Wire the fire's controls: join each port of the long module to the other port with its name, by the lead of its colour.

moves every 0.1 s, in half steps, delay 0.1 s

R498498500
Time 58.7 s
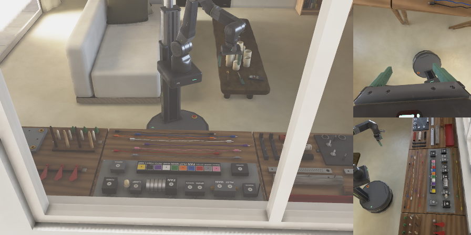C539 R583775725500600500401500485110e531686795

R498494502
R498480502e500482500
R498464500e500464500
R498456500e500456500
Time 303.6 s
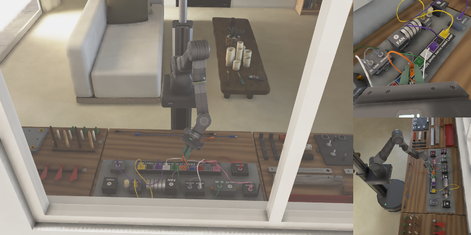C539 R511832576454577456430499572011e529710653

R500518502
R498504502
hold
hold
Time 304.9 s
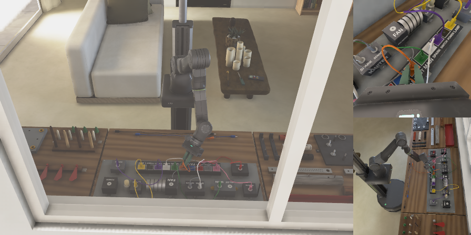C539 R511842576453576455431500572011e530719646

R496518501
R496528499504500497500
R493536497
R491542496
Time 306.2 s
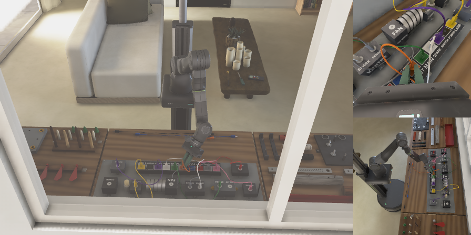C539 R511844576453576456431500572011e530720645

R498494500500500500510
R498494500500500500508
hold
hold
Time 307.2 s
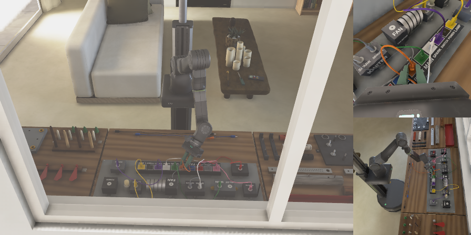C539 R511843576453576456431499572019e530720646

R521444523500500498500
R523424526503504495500
R520416521510508490500
R513420516515512483500
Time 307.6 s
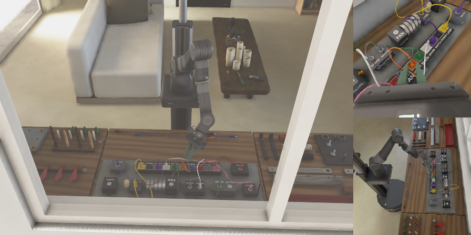C539 R516830580454578458432500574019e533711653

R509428515518514478500
R507434517522516475500
R511444526521516474500
R513452538519516472500
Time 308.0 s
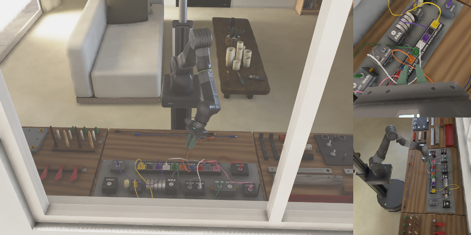C539 R518815583465590474440500580019e532700664

R518464552519516472500
R519476559519516470500
R522488563517516470500
R521496565517518470500
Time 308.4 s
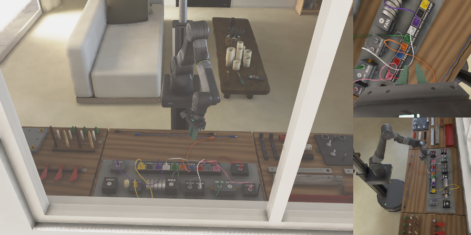C539 R522808594484598490450500587019e528693671

R521500567517518470500
R521504567514516469500
R521506565512516469500
R521510565512516469500
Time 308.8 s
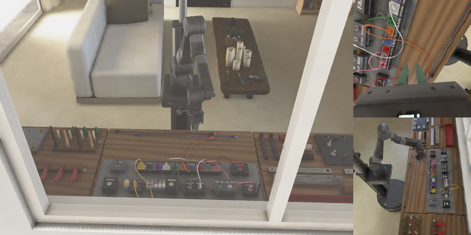C539 R527808609506600502461500592019e524689677

R520512563512516469500
R520516563512516467500
R520520561510516468500
R520524561508516468500
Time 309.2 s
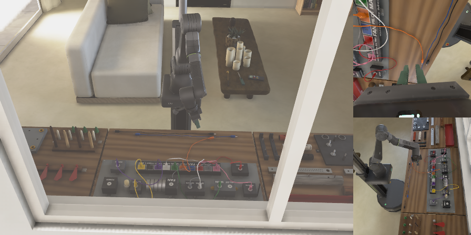C539 R532812623531595509473500596019e519686679

R519530557508516466500
R518536554506516466500
R516544550506516466500
R514550544506516466500
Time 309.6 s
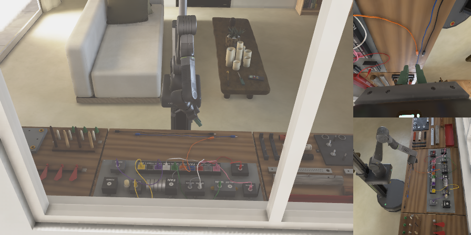C539 R536819634554584508485500599019e514688676

R511554535504516467500
R510558529502516467500
R506564523500514469500
R503564518499512474500
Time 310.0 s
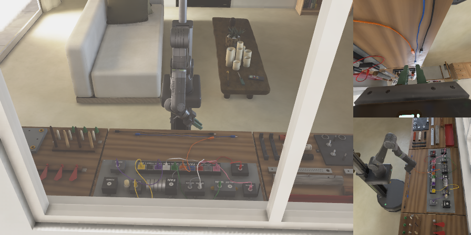C539 R538832642574567502497500600019e506698662

R502552512501508482500
R501536506500504490500
R501518504499502496500
hold
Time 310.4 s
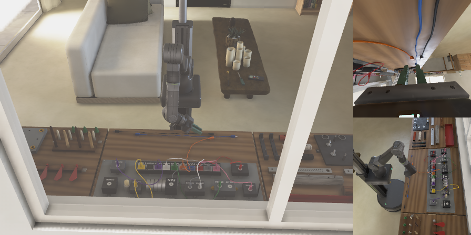C539 R539842643581558498503500600019e497713649

hold
hold
R516504501500492500500
R535510500500486498500
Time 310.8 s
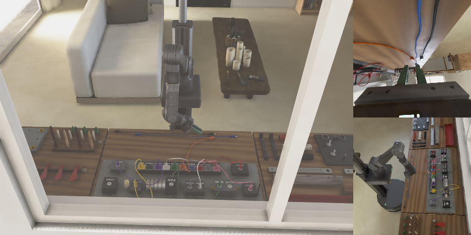C539 R539842643582558498502500600019e497714648

R549516501500480500500
R555520502500476500500
R557520501500474500500
R549522501500478500500
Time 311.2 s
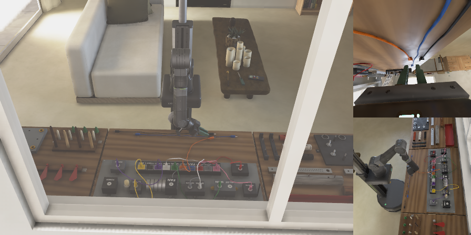C539 R550846643581557512486500599019e507718645

R531526502500486500500
R513530502500494500500
R502522500
R500512502
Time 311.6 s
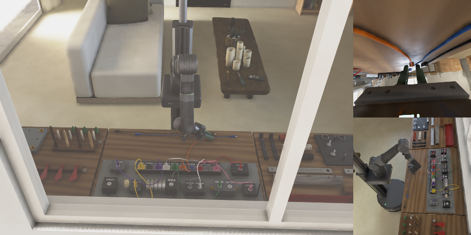C539 R556852643580557519477499597019e515724641

hold
R500504502498500500482
hold
hold
hold
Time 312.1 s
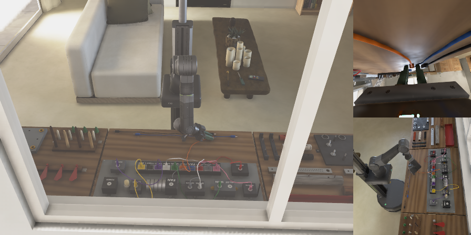C539 R556853643580557519477500597019e515725640

hold
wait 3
R500490498498500502500
R501470496497498507500
R501444494494492513500
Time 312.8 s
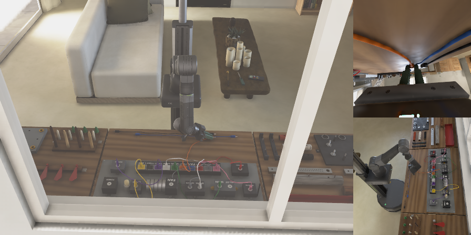C539 R556852643580557520476499597011e515725641

R502422491494486520500
R503416481492484524500
R503418473491482526500
R505424462489480529500
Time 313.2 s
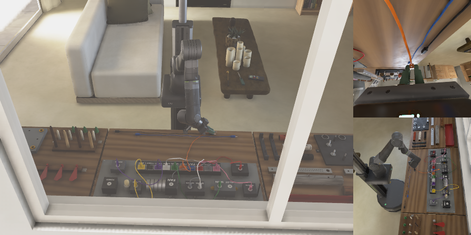C539 R556837640569568523468500595011e521707654

R508428454489478529500
R508436444487478527500
R506444438485480527500
R507452431484480525500
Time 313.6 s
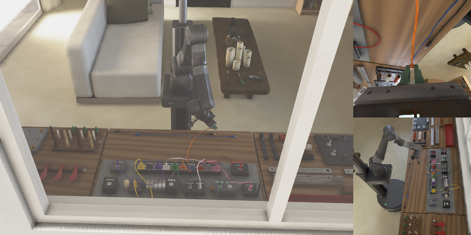C539 R558821630549583526453500588011e528695668

R511458429484480525500
R510466425482480526500
R509470421480480524500
R509476419480480522500
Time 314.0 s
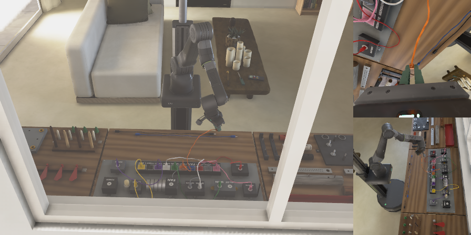C539 R560812614527594521440499580011e534695670

R509482419480480522500
R509488417478480523500
R511492417477480521500
R511494417477480519500
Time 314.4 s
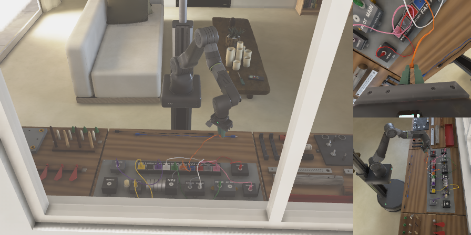C539 R562808595508599509428499570011e540700667

R509496417475480519500
R509498417473478519500
R508502415473478517500
R508508415474480515500
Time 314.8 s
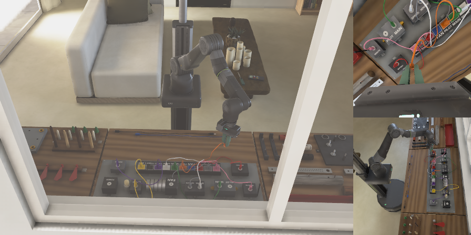C539 R565807576493599491418500558011e546708661

R509514417474480515500
R509520419472480513500
R508526423470478514500
R507538427470478512500
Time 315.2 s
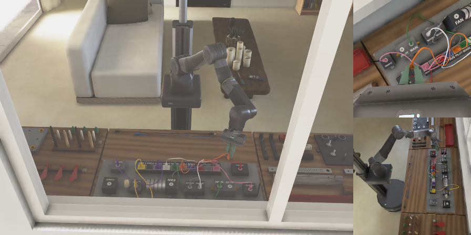C539 R568810557485594471411500545011e551718655

R506550434471480510500
R502564447477484506500
R501570463483488505500
R500560480488492502500
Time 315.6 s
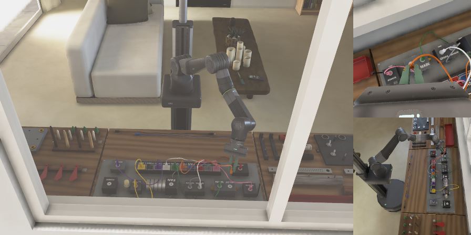C539 R570821543483585451405500531011e554729649

R499542492
R496520499
R496506501500500500500
R498500502
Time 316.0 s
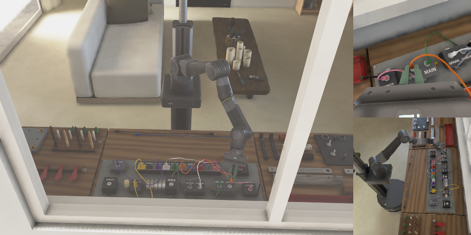C539 R570831539484582446404500528011e555735646

hold
R498500502
R499510504
R497520505
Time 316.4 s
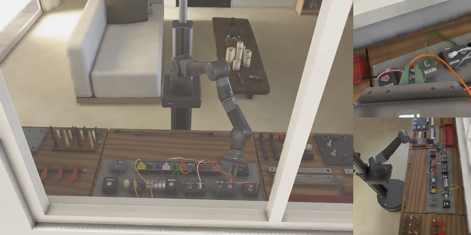C539 R570831539484583446404500528011e555736646

R497524505
R496520503
R498516502
R498514502
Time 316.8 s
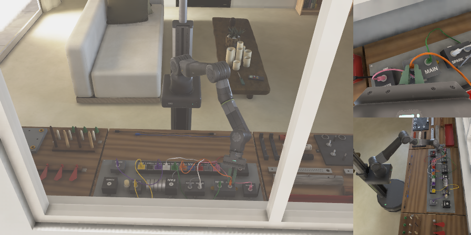C539 R570836539484582446404500528011e555738645

R498512502
hold
hold
R498516500
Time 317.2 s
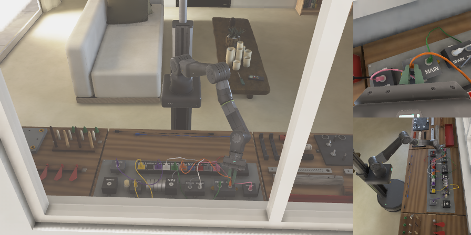C539 R570837539484582445404500528011e556739645

R498526498504500499500
R497534496
R497538494504500497500
R497536494
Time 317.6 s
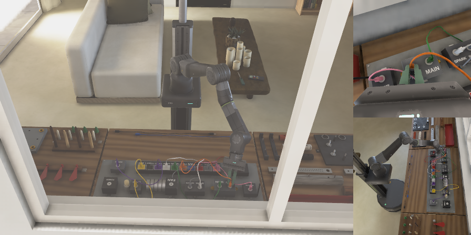C539 R570839539484582446404500528011e556741644

hold
hold
R498516500
R498498502502498500500
R499494504500500500500
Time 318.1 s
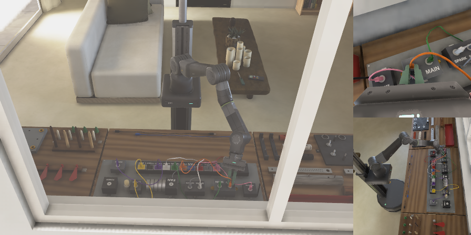C539 R570839539484582446404500528011e556741644

hold
hold
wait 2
R498494502500500500510
R498494502500500500508
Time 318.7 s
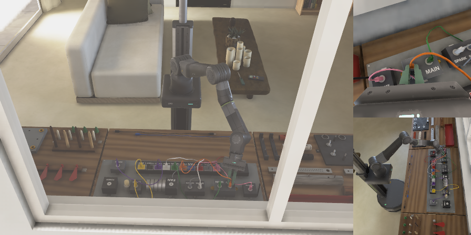C539 R570839539484583446404500528011e556740644

hold
hold
hold
hold
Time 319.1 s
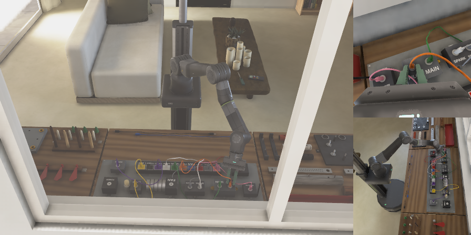C539 R570838540484583446404500528019e556739644

hold
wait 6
R496498503
hold
hold
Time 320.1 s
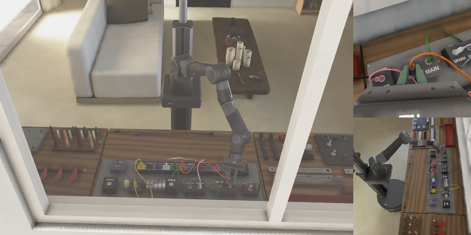C539 R569838540484583446404500528019e556740644

hold
R502482510
R504464520
R506438529502502500500
R506418533506504497500
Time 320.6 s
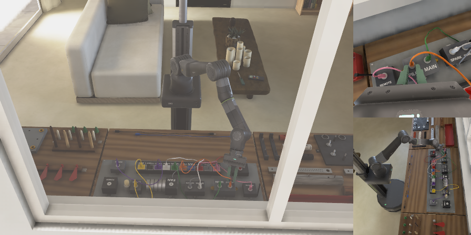C539 R570833542484583446404500529019e556736646

R506408529511512496500
R503414528519518492500
R503430536524522489500
R500446551526524489500
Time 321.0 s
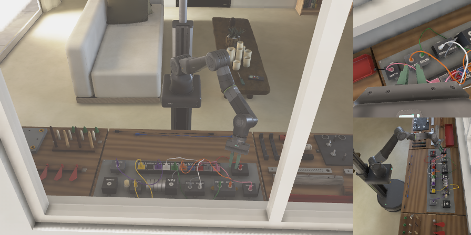C539 R572815549483589457408501538019e555724652

R498464565528524487500
R498476576526524485500
R497486580526526485500
R498492584525526483500
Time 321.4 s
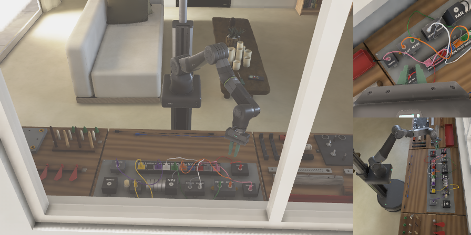C539 R572808563486597478416501554019e553717657

R497498582525526481500
R497500582523526481500
R497502582523524481500
R496504584521524480500
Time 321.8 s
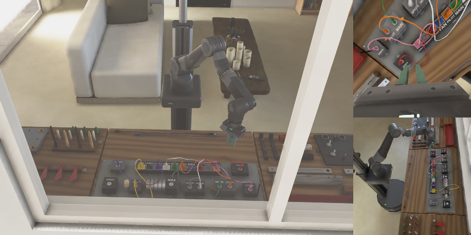C539 R572807581498600497428500570019e549709662

R495504582520526478500
R497504582520526476500
R499508580518524474500
R497510582516524475500
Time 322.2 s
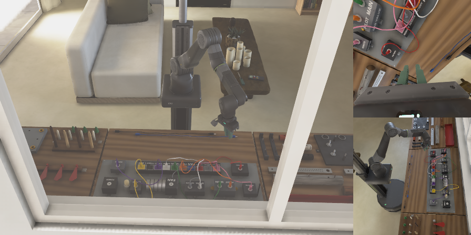C539 R571809599515598511443500582019e543701667

R497510582516524475500
R499512580514524475500
R498518578513524473500
R497522578511524473500
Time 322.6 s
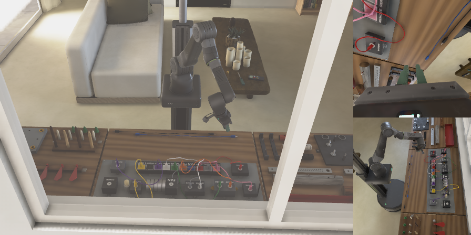C539 R571812616536592516459500591019e537694673

R496526576509526474500
R498530576509526472500
R499536571509524470500
R498544565507524470500
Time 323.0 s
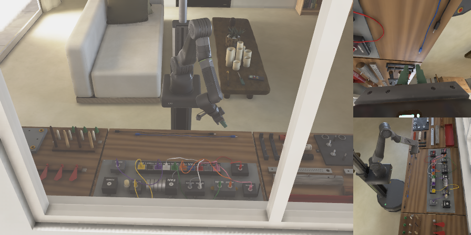C539 R571819633558581513478500597019e531691675

R499552557505524471500
R499560549503524471500
R499566539501522473500
R499568529502518477500
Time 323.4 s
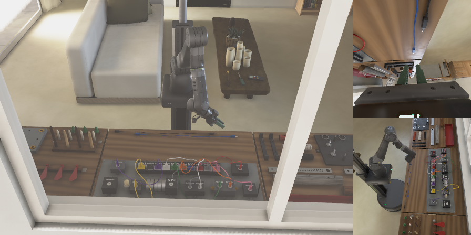C539 R571831644575566503496500600019e527698664

R499556516501512484500
R498538509498508490500
R499518506
hold
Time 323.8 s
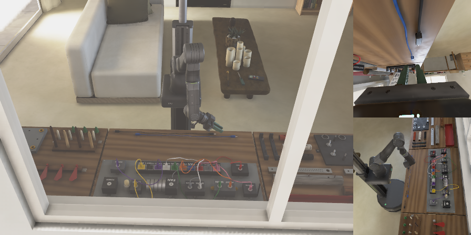C539 R570842647582558496505500600019e523713649

hold
hold
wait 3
R500500500
hold
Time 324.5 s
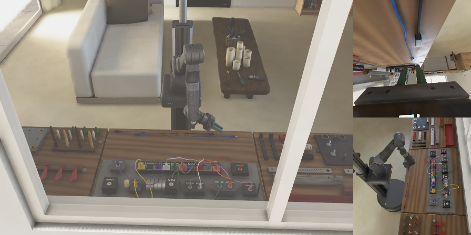C539 R571842647582558496505500600019e523714649

hold
hold
R517504503
R533510502500498500500
R549516501
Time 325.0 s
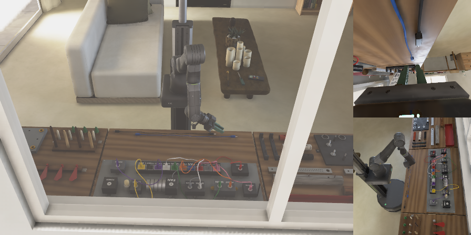C539 R573843647582558496504500600019e524714649

R555518500500498500500
R557520499
R551522500500498498500
R533526500
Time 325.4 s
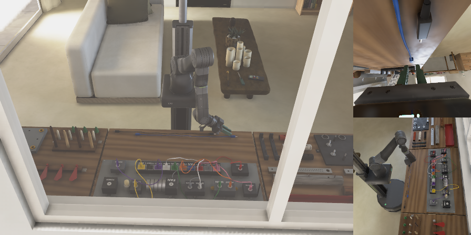C539 R585848647582558498503500600019e534718648

R513526502
R502520502500500500500
R498512502
R498504502
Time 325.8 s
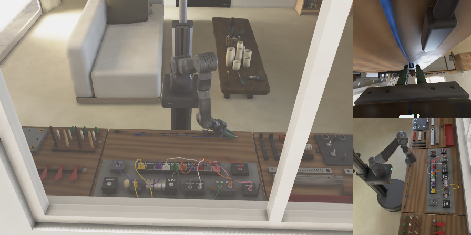C539 R588853647582557498502500600019e539724645

hold
R498500502500500500481
hold
hold
hold
